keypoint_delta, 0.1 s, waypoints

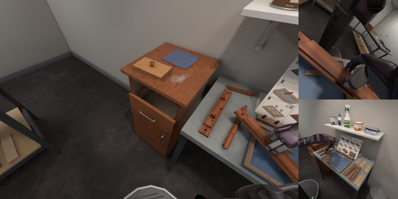R 447 437 159, 0 100 0, -97 0 -26, 25, tips 13 23 105, 20 60 105, 5 60 105, -9 36 47, -18 35 43. Base. Camera 516, 0 74 67, 100 0 0

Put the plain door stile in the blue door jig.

R540500424482501504518501493t501516496i499492498m500492498r500500500l500500500 B500500500
